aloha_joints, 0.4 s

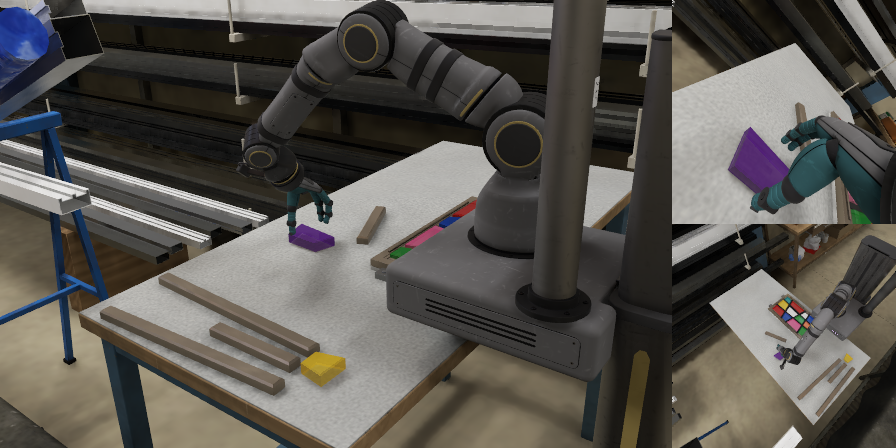R joints -15 53 -9 84 -34 59 127, 521 -36 45, -1 0 -100, -11 -99 0, 69, tips 13 -2 105, 18 80 105, 3 80 106. Torso joints 581. Base. Camera -332 886 575, 59 -70 -39, -77 -63 -4
[-0.260, 0.918, -0.149, 1.469, -0.589, 1.038, 2.212, 0.86, 0.013, -0.002, 0.105, 0.018, 0.080, 0.105, 0.003, 0.080, 0.106, 0.581, 0.000, 0.000, 0.000]

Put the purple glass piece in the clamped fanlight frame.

[-0.259, 0.922, -0.149, 1.467, -0.591, 1.035, 2.209, 0.85, 0.013, -0.001, 0.105, 0.018, 0.079, 0.105, 0.003, 0.080, 0.106, 0.581, 0.000, 0.000, 0.000]
